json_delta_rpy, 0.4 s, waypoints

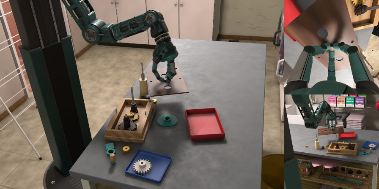R 508 163 152, -1 -1 -100, -98 22 0, 10, tips 0 -13 152, 12 7 152, -12 7 152. Base. Camera 1213 -666 747, -61 59 -52, 73 68 -7

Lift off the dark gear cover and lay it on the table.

{"arm": {"position": {"x": 1.2, "y": 77.2, "z": -56.2}, "rotation": {"roll": 0.6, "pitch": -0.3, "yaw": 7.8}, "grip": 0.13, "thumb": {"thumb_x": 0.0, "thumb_y": 23.0, "thumb_z": -14.0}, "index": {"index_x": -31.9, "index_y": -16.0, "index_z": -24.0}, "middle": {"middle_x": 33.0, "middle_y": -16.0, "middle_z": -26.0}}, "base": {"forward": 0.2, "left": 0.0, "turn_left": 0.0}}
